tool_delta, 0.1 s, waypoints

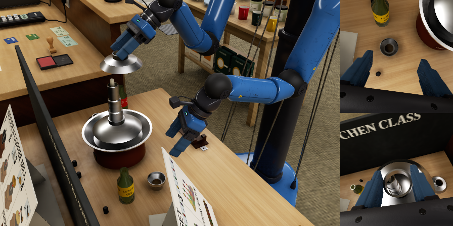R -155 384 894, -72 62 -33, -42 -1 91, 48. L 15 604 718, -54 84 -7, -13 0 99, 80. Base. Camera 769, 0 57 82, 100 -1 0

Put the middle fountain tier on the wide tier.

R501477527508501495490 L499500499499501501500 B500500500
